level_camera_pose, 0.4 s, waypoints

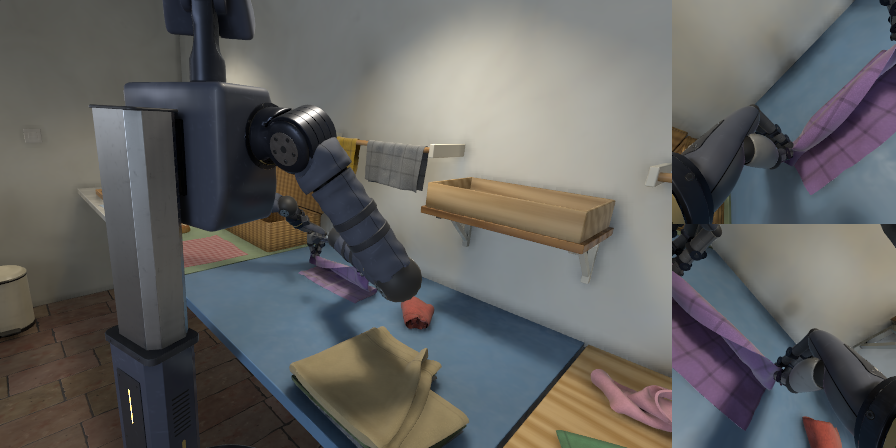R 114 468 1112, 24 94 23, 47 -32 82, 0, tips 16 39 125, 23 51 126, 4 49 125, -12 47 121, -28 49 109. L -46 482 1280, 5 100 5, -84 7 -53, 0, tips 13 -38 125, 20 -49 125, 4 -49 126, -12 -47 122, -28 -49 109. Base. Camera 556, 1 27 96, 100 -5 0
R529617528524594523547468582000t500500500i500500500m500500500r500500500l500500500 L489620570505600505416507447000t500500500i500500500m500500500r500500500l500500500 B500500500

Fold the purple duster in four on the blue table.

R522624521527593525546465581000t502523491i496486494m501495498 L483625565501600502418502443000t504477491i500513495m501506497r500499500
